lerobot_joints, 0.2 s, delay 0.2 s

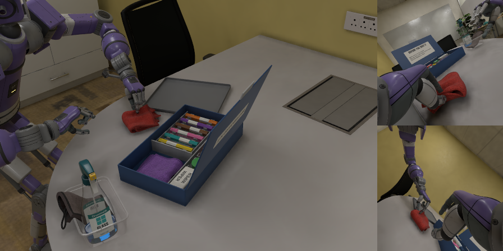R joints 36 62 -21 127 -56 28 102, 421 -89 118, 37 62 -69, 14 69 71, 25, tips 15 19 124, 15 75 125, 7 43 75, -10 40 66. L joints 80 74 -75 123 38 -17 39, 477 156 35, 23 -33 -92, -75 54 -38, 0, tips 17 -37 123, 17 -57 124, 7 -45 63, -10 -44 55. Torso joints 320. Base. Camera 1138 -1020 847, -29 78 -56, 95 32 -4
{"right_j1.pos": 35.7, "right_j2.pos": 61.9, "right_j3.pos": -21.1, "right_j4.pos": 127.0, "right_j5.pos": -55.5, "right_j6.pos": 27.6, "right_j7.pos": 101.6, "right_grip.pos": 26, "right_thumb_x.pos": 15.1, "right_thumb_y.pos": 19.0, "right_thumb_z.pos": 124.3, "right_index_x.pos": 15.3, "right_index_y.pos": 74.6, "right_index_z.pos": 125.4, "right_middle_x.pos": 6.6, "right_middle_y.pos": 43.2, "right_middle_z.pos": 74.6, "right_ring_x.pos": -9.8, "right_ring_y.pos": 40.1, "right_ring_z.pos": 65.9, "left_j1.pos": 80.5, "left_j2.pos": 73.9, "left_j3.pos": -75.4, "left_j4.pos": 123.2, "left_j5.pos": 38.1, "left_j6.pos": -16.5, "left_j7.pos": 38.7, "left_grip.pos": 0, "left_thumb_x.pos": 17.0, "left_thumb_y.pos": -37.4, "left_thumb_z.pos": 123.3, "left_index_x.pos": 16.9, "left_index_y.pos": -57.1, "left_index_z.pos": 124.5, "left_middle_x.pos": 6.8, "left_middle_y.pos": -45.1, "left_middle_z.pos": 62.5, "left_ring_x.pos": -10.0, "left_ring_y.pos": -43.6, "left_ring_z.pos": 55.4, "t1.pos": 320.3, "forward.pos": 0.0, "left.pos": 0.0, "turn_left.pos": 0.0}

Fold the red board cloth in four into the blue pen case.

{"right_j1.pos": 35.7, "right_j2.pos": 61.9, "right_j3.pos": -21.1, "right_j4.pos": 127.0, "right_j5.pos": -55.5, "right_j6.pos": 27.6, "right_j7.pos": 101.6, "right_grip.pos": 26, "right_thumb_x.pos": 15.3, "right_thumb_y.pos": 19.3, "right_thumb_z.pos": 124.3, "right_index_x.pos": 15.3, "right_index_y.pos": 73.7, "right_index_z.pos": 125.4, "right_middle_x.pos": 6.6, "right_middle_y.pos": 43.1, "right_middle_z.pos": 74.6, "right_ring_x.pos": -9.7, "right_ring_y.pos": 40.3, "right_ring_z.pos": 65.8, "left_j1.pos": 84.2, "left_j2.pos": 74.8, "left_j3.pos": -76.1, "left_j4.pos": 125.0, "left_j5.pos": 42.9, "left_j6.pos": -18.7, "left_j7.pos": 36.3, "left_grip.pos": 0, "left_thumb_x.pos": 16.6, "left_thumb_y.pos": -52.0, "left_thumb_z.pos": 118.0, "left_index_x.pos": 19.1, "left_index_y.pos": -41.9, "left_index_z.pos": 118.3, "left_middle_x.pos": 6.7, "left_middle_y.pos": -45.1, "left_middle_z.pos": 62.4, "left_ring_x.pos": -9.9, "left_ring_y.pos": -43.7, "left_ring_z.pos": 55.3, "t1.pos": 320.3, "forward.pos": -0.1, "left.pos": 0.0, "turn_left.pos": 0.0}
